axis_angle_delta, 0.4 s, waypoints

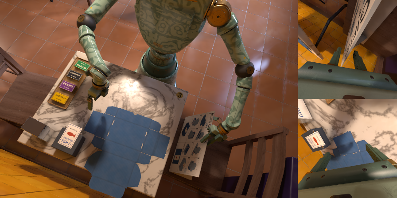R 620 -134 904, 32 -5 -95, -94 7 -32, 110. L 507 504 713, 60 -31 -73, -7 89 -44, 38. Base. Camera 893 204 1857, -39 -10 -92, -43 90 8

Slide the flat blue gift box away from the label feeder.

right position: 0.0 0.0 -1.3
left position: -2.9 1.1 4.9; rotation: -0.45 -0.17 -0.88 0.7; gripper: 4.0
base: 0.0 0.0 0.0
